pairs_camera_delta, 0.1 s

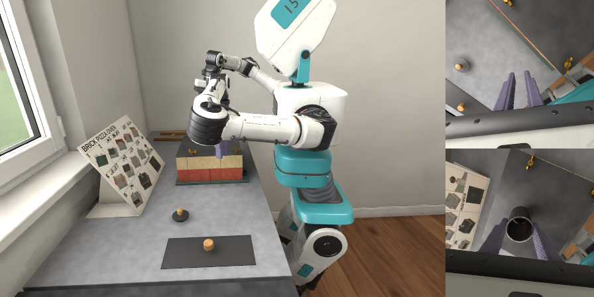R -80 -136 1088, -17 92 34, 95 6 32, 54. L -4 20 903, 3 93 37, 60 -32 73, 20. Base. Camera 521, -3 -93 -37

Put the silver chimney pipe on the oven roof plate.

R: position x=-3 y=+0 z=-1 grip=-10 | L: position x=+0 y=+0 z=+0
